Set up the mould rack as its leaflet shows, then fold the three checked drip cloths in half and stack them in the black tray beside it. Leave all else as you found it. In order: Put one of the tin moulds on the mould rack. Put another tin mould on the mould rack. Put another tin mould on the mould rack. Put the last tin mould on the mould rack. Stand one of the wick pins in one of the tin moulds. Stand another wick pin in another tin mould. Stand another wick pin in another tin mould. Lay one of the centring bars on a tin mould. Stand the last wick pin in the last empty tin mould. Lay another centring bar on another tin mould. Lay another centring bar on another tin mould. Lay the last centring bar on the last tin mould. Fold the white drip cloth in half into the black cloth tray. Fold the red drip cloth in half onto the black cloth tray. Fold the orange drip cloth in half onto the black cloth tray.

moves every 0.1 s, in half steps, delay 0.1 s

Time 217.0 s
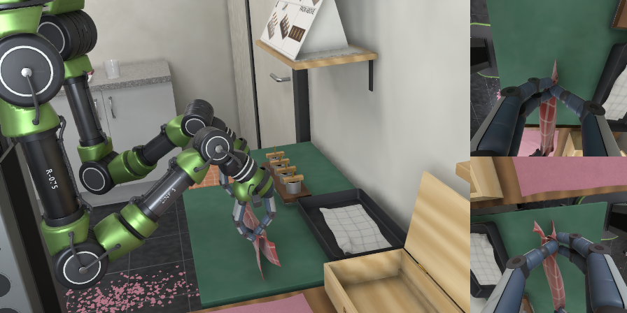C521 R501639491505600501402505483000t500506642i512520646m488520646e411623455 L489639541505600501598495518000t500511643i512497644m488500646e395623561

hold
hold
hold
hold
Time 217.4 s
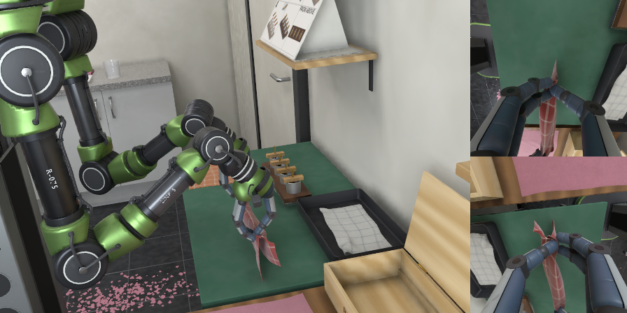C521 R501639491505600501402505483000t500506642i512520646m488520646e411623455 L489639541505600501598495518000t500511643i512497644m488500646e395623561

hold
R504492502500500497500 L503492503500500497500
R512484505501500494500 L511486507502500496500
R522476508502500493500 L522476511501500492500
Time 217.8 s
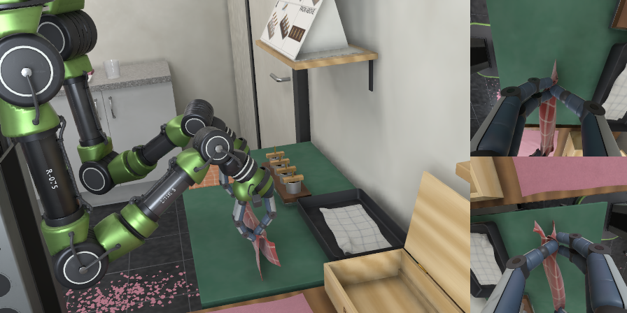C521 R501638491506600501402506483000t500506642i512520646m488520646e411623455 L489638542505600501598494518000t500511643i512497644m488500646e396623561

R530470512502500490500 L529472513502498490500
R538466515502500490500 L538468515503498487500
R545462517503502487500 L545466517503498487500
R552464519501500486500 L553466521501500486500
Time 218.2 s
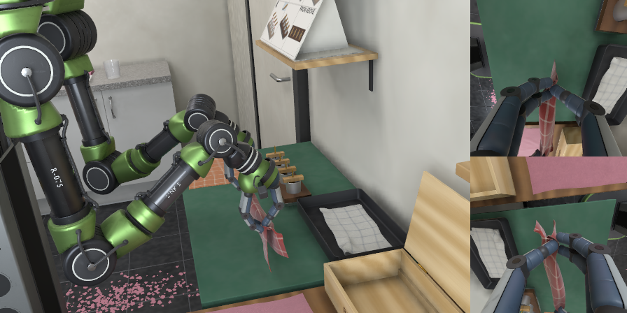C521 R507633494511599502402511483000t500506642i512520646m488520646e416623457 L495633544511599502598488519000t500511643i512497644m488500646e399622560

R557466523501500486500 L556470524501500486500
R560472523501500486500 L560476526503500485500
R564476525503500487500 L563480526504500486500
R564482525503500487500 L566484526504500486500
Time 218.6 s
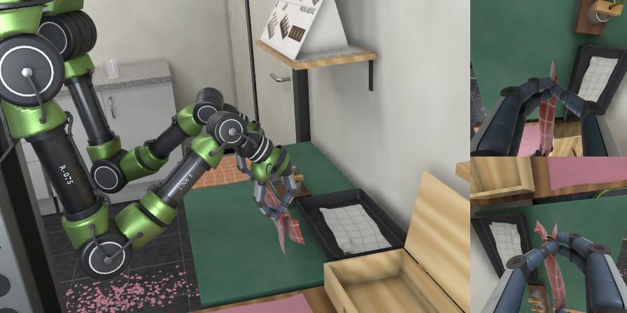C521 R517628497518598503403519484000t500506642i512520646m488520646e423622461 L505629548519598504596481519000t500511643i512498644m488500646e405622559

R566484524503500487500 L566486524501500486500
R569486524503500485500 L566488524501500486500
R569488524503500485500 L567490522501500486500i500505498
R569490521501500486500 L569492521503500487500
